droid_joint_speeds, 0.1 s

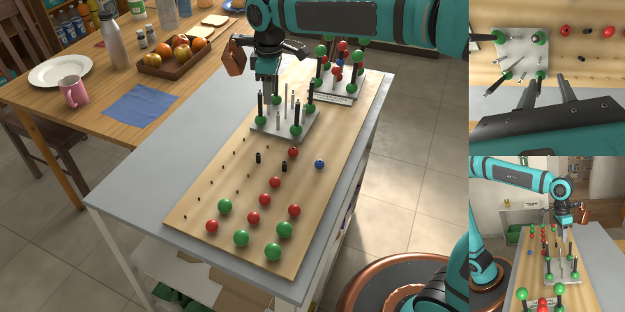R joints 21 0 103 0 77 -35, 612 -210 153, 0 0 -100, -24 97 0, 40. Camera 288 502 689, 39 -61 -69, -88 -47 -7

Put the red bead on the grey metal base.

[-0.02, -0.18, 0.19, 0.00, -0.02, -0.64, 0.64]
